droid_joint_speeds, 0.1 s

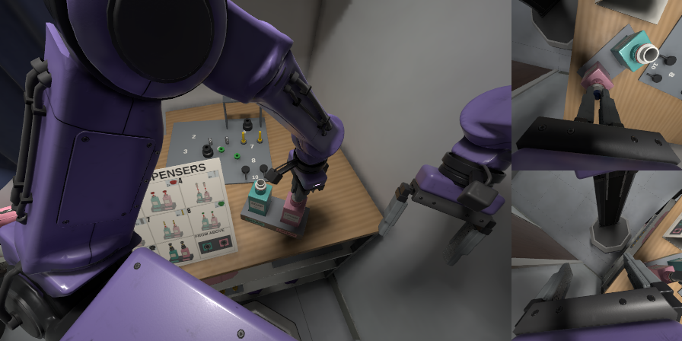R joints 162 -4 14 109 35 -97 42, 362 -146 312, -48 0 -88, 0 100 0, 94. L joints 151 -11 23 111 8 -45 -5, 435 76 188, -1 1 -100, 70 71 0, 14. Torso joints 773. Base. Head 28 54. Camera 115 34 699, 52 27 -81, 46 -89 0

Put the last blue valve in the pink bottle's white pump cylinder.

[0.01, 0.00, 0.01, 0.00, 0.00, 0.00, 0.00, 0.00, 0.01, 0.05, 0.00, 0.04, -0.03, 0.05, -0.06, 0.72, 0.000, 0.000, 0.000, 0.00, 0.00, 0.00]
